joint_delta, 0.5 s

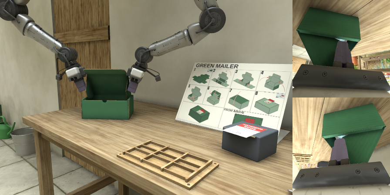R joints -4 51 -94 106 -8 -35 -1, -29 -194 140, -6 35 -93, -99 -14 1, 0. L joints -16 31 -87 100 -20 -49 13, -65 47 138, 4 -35 -94, 99 14 -1, 0. Torso joints 711. Base. Camera 938 347 291, -96 -22 -18, -22 97 0

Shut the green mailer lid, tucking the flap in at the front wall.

R499538508488495543502500 L487547510513485529512501 B500500500
